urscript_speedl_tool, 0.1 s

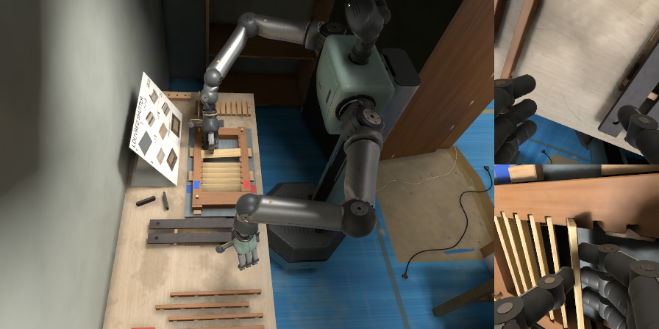R -49 1222 964, 8 83 -56, -6 56 83, 0, tips 0 -9 144, 23 9 146, 0 9 146, -23 9 146. L 80 1153 470, 0 100 1, -42 -1 91, 72, tips 0 46 145, 23 -44 147, 0 -44 146, -23 -44 147. Base. Camera 1289, 7 81 59, 100 -9 0

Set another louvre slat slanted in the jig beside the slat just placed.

speedl(in_tool([-0.002, 0.001, 0.015, -0.03, 0.05, 0.02]), a=5) # right
rq_move(255) # right
set_thumb([0.000, 0.000, 0.000]) # right
set_index([0.000, 0.000, 0.000]) # right
set_middle([0.000, 0.000, 0.000]) # right
set_ring([0.000, 0.000, 0.000]) # right
speedl(in_tool([0.000, 0.000, 0.000, 0.00, 0.00, 0.00]), a=5) # left
rq_move(109) # left
set_thumb([0.000, 0.000, 0.000]) # left
set_index([0.000, 0.000, 0.000]) # left
set_middle([0.000, 0.000, 0.000]) # left
set_ring([0.000, 0.000, 0.000]) # left
set_base([0.000, 0.000, 0.00])
